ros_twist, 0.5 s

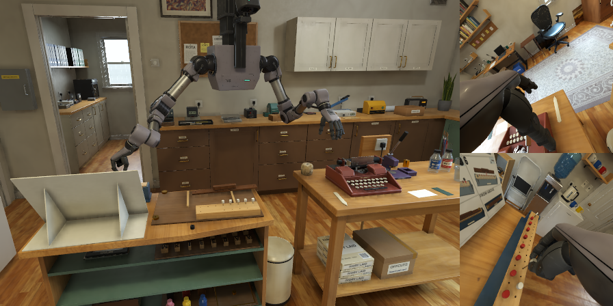R 314 -699 987, 0 0 -100, -34 -94 0, 3, tips 16 37 124, 21 57 126, 5 53 125, -12 43 55, -28 40 50. L 488 350 1125, 0 0 -100, -100 0 0, 96, tips 15 12 123, 26 -105 124, 5 -106 125, -16 -106 122, -40 -102 103. Base. Camera 1654 -631 1478, -90 33 -30, 35 94 -1

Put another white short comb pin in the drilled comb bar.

right_twist: {linear: {x: 0.000, y: 0.000, z: -0.010}, angular: {x: 0.00, y: 0.00, z: 0.00}}
right_gripper: {position: 0.000}
right_thumb: {thumb_x: 0.000, thumb_y: 0.000, thumb_z: 0.000}
right_index: {index_x: 0.000, index_y: 0.000, index_z: 0.000}
right_middle: {middle_x: 0.000, middle_y: 0.000, middle_z: 0.000}
right_ring: {ring_x: 0.000, ring_y: 0.000, ring_z: 0.000}
right_little: {little_x: 0.000, little_y: 0.000, little_z: 0.000}
left_twist: {linear: {x: 0.000, y: 0.000, z: 0.000}, angular: {x: 0.00, y: 0.00, z: 0.00}}
left_gripper: {position: 0.096}
left_thumb: {thumb_x: 0.000, thumb_y: 0.000, thumb_z: 0.000}
left_index: {index_x: 0.000, index_y: 0.000, index_z: 0.000}
left_middle: {middle_x: 0.000, middle_y: 0.000, middle_z: 0.000}
left_ring: {ring_x: 0.000, ring_y: 0.000, ring_z: 0.000}
left_little: {little_x: 0.000, little_y: 0.000, little_z: 0.000}
cmd_vel: {linear: {x: 0.000, y: 0.000}, angular: {z: 0.000}}
